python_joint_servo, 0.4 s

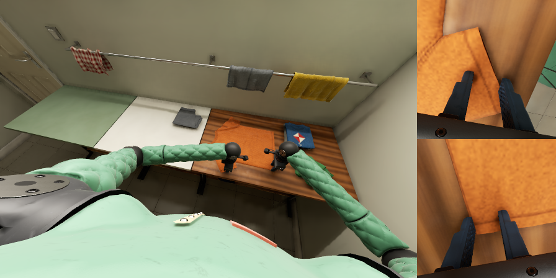R joints 14 45 -40 111 43 -91 -48, 590 -287 14, 0 0 -100, 100 0 0, 30. L joints 34 28 -74 112 40 -93 -15, 516 -13 14, 0 0 -100, -100 0 0, 32. Torso joints 856. Base. Camera 131 15 826, 57 14 -81, 24 -97 0
right.servo_j([0.250, 0.777, -0.689, 1.936, 0.746, -1.586, -0.833])
right.gripper.move(0.030)
left.servo_j([0.596, 0.491, -1.297, 1.951, 0.696, -1.628, -0.260])
left.gripper.move(0.032)
torso.move(0.856)
base.move(0.000, 0.000, 0.000)

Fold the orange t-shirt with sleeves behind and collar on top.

right.servo_j([0.253, 0.775, -0.690, 1.927, 0.747, -1.581, -0.838])
right.gripper.move(0.016)
left.servo_j([0.598, 0.489, -1.296, 1.941, 0.700, -1.625, -0.267])
left.gripper.move(0.022)
